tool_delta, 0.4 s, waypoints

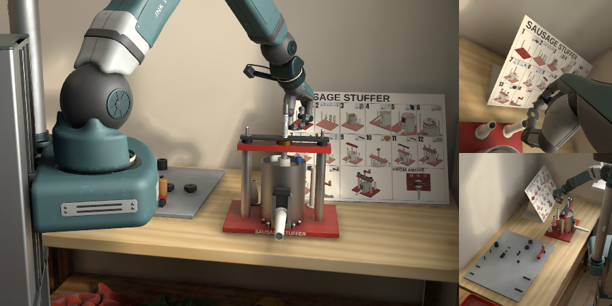R 168 333 1509, 0 100 0, 64 0 77, 9, tips 18 30 107, 18 62 108, 6 44 65. Base. Camera 1391, 0 25 97, 100 -1 0

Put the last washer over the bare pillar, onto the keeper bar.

R422470446500499515491t500503498i500495498m500500500 B500500501
